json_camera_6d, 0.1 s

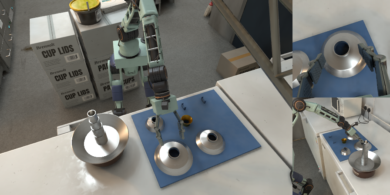R 109 175 853, 21 96 18, -95 25 -19, 84. Base. Camera 870, -2 -66 -75
{"arm": {"position": [0.109, 0.175, 0.853], "rotation": [0.227, 0.129, -0.965, -0.950, 0.248, -0.191], "gripper": 0.084}, "base": [0.000, 0.000, 0.000]}

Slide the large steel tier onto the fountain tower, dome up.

{"arm": {"position": [0.110, 0.178, 0.854], "rotation": [0.225, 0.124, -0.967, -0.950, 0.250, -0.189], "gripper": 0.084}, "base": [0.000, 0.000, 0.000]}
